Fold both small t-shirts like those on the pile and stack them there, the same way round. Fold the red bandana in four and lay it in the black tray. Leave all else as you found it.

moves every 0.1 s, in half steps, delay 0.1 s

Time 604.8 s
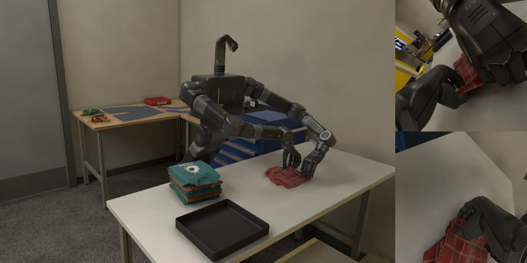C517 R627659629490599492580513558024t515527624i521567625m504566625r488567622l472569609e541592593 L644659603490599492580513558025t515473624i521433625m504433625r487433622l472431609e650593689

R503488505505500493500t500496500i500504500m500504500r500504500l500504500 L502494503504500495500t500503500i500497500m500497500r500497500l500497500
R504480507507500492500i500502500r500502500 L499492503t500502500m500498500r500498500l500498500
R504472507507500489500t500496500i500503500m500504500r500503500l500504500 L500488504502500496500
R501468502507500489500i500502500m500502500 L500488504t501502500i500499500m500499500r500499500l500499500
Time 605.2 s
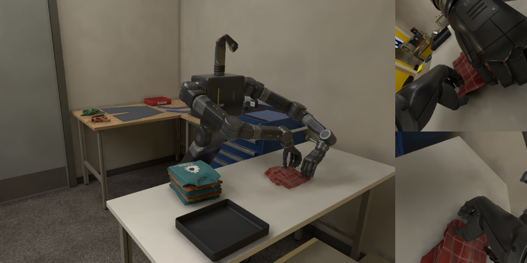C517 R628656630496600497581505559032t515524624i521570625m504571625r487571622l472573609e539593592 L645658604492600495580509559031t514476624i521430625m504430625r487429622l472428609e650592689

R495460499507500492500t500497500i500503500m500503500r500503500l500503500 L502486503502500496500l500499500
R486456492504500495500t500497500 L501486502502500496500i500498500m500499500r500499500l500499500
R472448484t500497500i500503500m500503500r500503500l500503500 L501482502502500496500t500501500l500499500
R457446477 L499482503502500496500t500502500m500498500r500498500l500498500
